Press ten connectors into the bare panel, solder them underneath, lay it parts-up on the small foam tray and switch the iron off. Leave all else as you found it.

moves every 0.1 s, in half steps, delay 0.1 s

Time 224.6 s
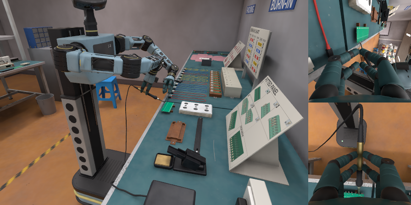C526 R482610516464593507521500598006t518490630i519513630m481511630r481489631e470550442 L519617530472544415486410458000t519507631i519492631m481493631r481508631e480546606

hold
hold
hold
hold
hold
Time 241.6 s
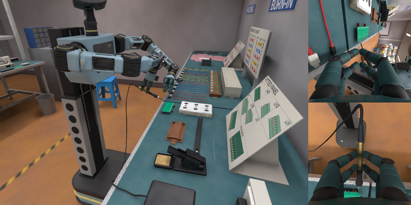C526 R483608518464593507520500598006t519490630i519513630m481511630r481489631e470549445 L520616533472544415486410458000t519507631i519492631m481493631r481508631e479545606

R498504498 L496500494
R498504498 L496500494
L496502496
R496502500 L496504498
R496502500 L498504502
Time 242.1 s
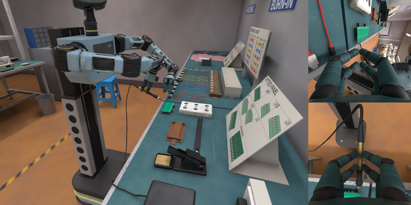C526 R483610518464593507520500598006t519490630i519513630m481511630r481489631e470550445 L519616532472544415486410458000t519507631i519492631m481493631r481508631e480546606

L498504502
R498502498 L498502502
R498500498
hold
hold
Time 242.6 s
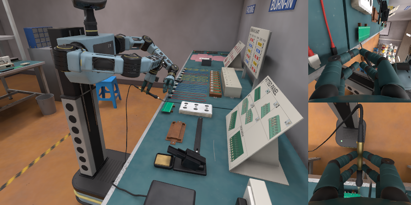C526 R483610518464593507520500598006t519490630i519513630m481511630r481489631e470550445 L519617532472544415486410458000t519507631i519492631m481493631r481508631e480546606

hold
hold
R496498498
hold
hold
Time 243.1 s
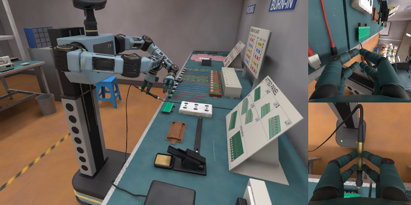C526 R483610518464593507520500598006t519490630i519513630m481512630r481489631e470550445 L519617532472544415486410458000t519507631i519492631m481493631r481508631e480546606

hold
L498498496
hold
L496498494
hold
L496500496
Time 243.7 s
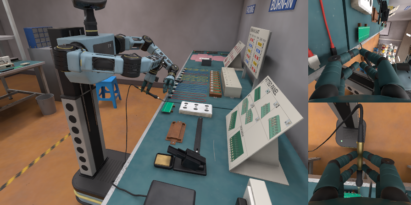C526 R483610518464593507520500598006t519490630i519513630m481511630r481489631e470550445 L519617532472544415486410458000t519507631i519492631m481493631r481508631e480546606

hold
hold
hold
hold
hold
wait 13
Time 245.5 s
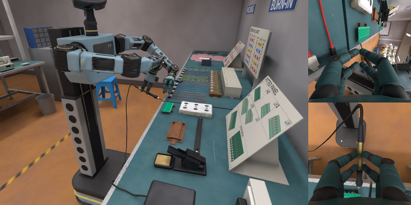C526 R482610518464593507520500598006t519490630i519513630m481511630r481489631e470550445 L519617531472544415486410458000t519507631i519492631m481493631r481508631e480546606

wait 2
L496496498
L498494500
R498498498 L498490500
R498496498
R498492498 L498494500
L498496500
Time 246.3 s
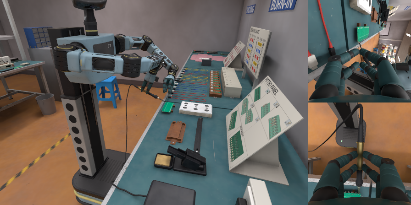C526 R483610518464593507520500598006t519490630i519513630m481511630r481489631e470550445 L519616531472544415486410458000t519507631i519492631m481493631r481508631e480546606

R496494498 L498496500
R496494498 L498496502
L498494502
R498496498
hold
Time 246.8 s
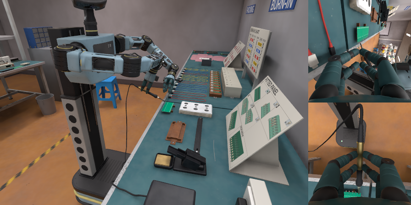C526 R482609518464593507520500598006t519490630i519513630m481511630r481489631e470550445 L520615532472545415486410458000t519507631i519492631m481493631r481508631e479546606

hold
R498496498 L498496498
R496494496 L496494496
R495492490 L494492492
R493492484 L493494484
R489494473 L491494473
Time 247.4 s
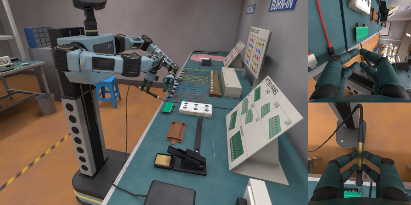C526 R482608517464593507520500598006t519490630i519513630m481511630r481489631e470549443 L519615531472545415486410458000t519507631i519492631m481493631r481508631e479545607

R488494463t499526484i501464477m501464475r501535477e502490464 L488494463
R485496451i501464477m501464475r501535477 L485494453
R481496443i501464476m501464475r501535476 L481494443e517496487
R480496437 L480496437
R480498433 L478498433
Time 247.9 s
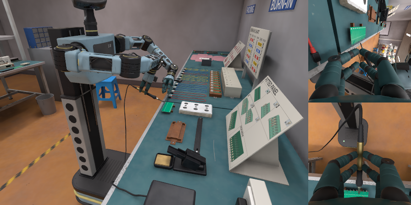C526 R479607508464593508521500598006t518490630i519513630m481512630r481489631e470548431 L517614522472545415486410458000t519507631i519492631m481493631r481508631e482545605

R480498433 L478498435
R480500435 L480498437
R481500443 L481500445
R485502451 L485502453
R488504463 L488502465
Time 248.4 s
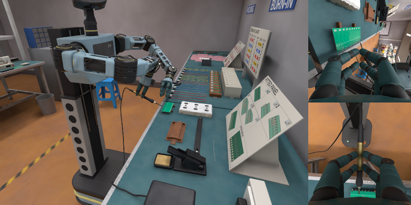C526 R476607494464593508521500598006t518490630i519513630m481512630r481489631e467548418 L513614508472545415486410458000t519507631i519492631m481493631r481508631e486546601

R491504473 L491502475
R493504484 L493502486
R494504492 L494504492
hold
hold
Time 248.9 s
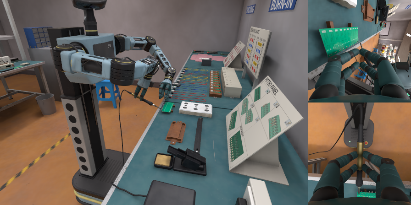C526 R474608489464593507520500598006t518490630i519513630m481512630r481489631e466548415 L511615504472544415486410458000t519507631i519492631m481493631r481508631e487547599

hold
R489478485
R480456469 L498496500
R482444437e475468441 L498482500
R491448409500498500500e464468426 L494466496e498482504
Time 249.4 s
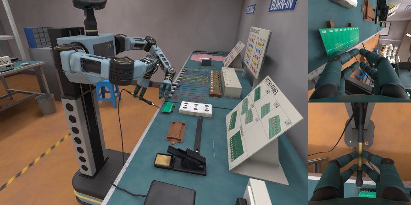C526 R473604486464593507521500598006t518490630i519513630m481512630r481489631e463545409 L511615504472544415486410458000t519507631i519492631m481493631r481508631e487546599

R506460390500496502500e454478421 L485464483494500502500
R517472381e448482423 L472474468490500503500
R523480377500496502500 L460500456486500505500
R525484375498494502500 L455520449484500505500
R527484375498494502500 L451532447482500505500
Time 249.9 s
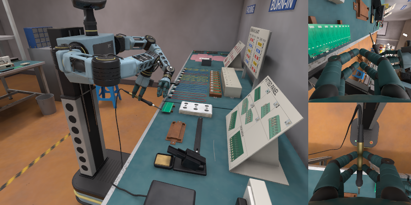C526 R475597462464593508519499598006t518490630i519513630m481512630r481489631e452541392 L507611498471539412488408463000t519507631i519492631m481493631r481508631e488547599

R527482375498494502500 L451536447482500505500
R527482375 L457532453484500505500
R525484375498496502500e456486465 L466526464488498503500
R525484375498496502500 L479516479492498504500
R525484381498494502500 L488506491
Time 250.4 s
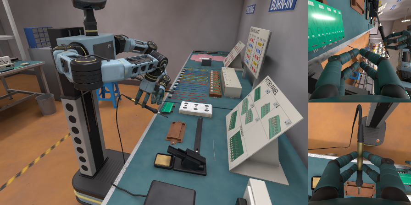C526 R482593434462592506515500599006t518490630i519513630m481512630r481489631e441539383 L498617487470527408491404475000t519507631i519492631m481493631r481508631e489557594

R520484399
R514488421498496500500
R509492452
R503496476
hold
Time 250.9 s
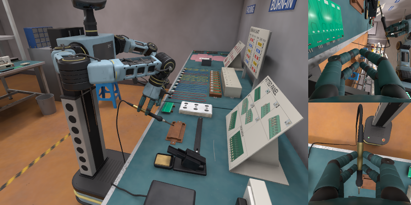C526 R486591416462592505513500599006t518490630i519513630m481512630r481489631e437539381 L497618487470526408492403476000t519507631i519492631m481493631r481508631e489557594

hold
hold
hold
hold
R498500502
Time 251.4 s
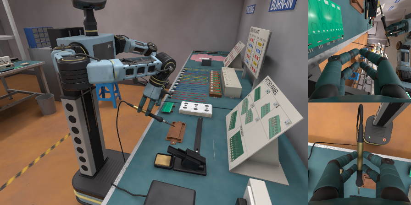C526 R486591415462592504513500599006t518490630i519513630m481512630r481489631e437539381 L497618487470526408492403476000t519507631i519492631m481493631r481508631e489557594

R500500504
hold
hold
hold
hold
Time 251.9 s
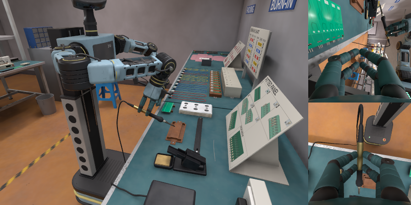C526 R486591416462592504513500599006t518490630i519513630m481512630r481489631e437539381 L497618487470526408492403476000t519507631i519492631m481493631r481508631e489557594

hold
R493502526 L507492510504500498500
R485506551500502500500 L517484521508500496500
R479510583 L526474534510500495500
R474514601500504498500e527502518 L534470542512502495500e497456516
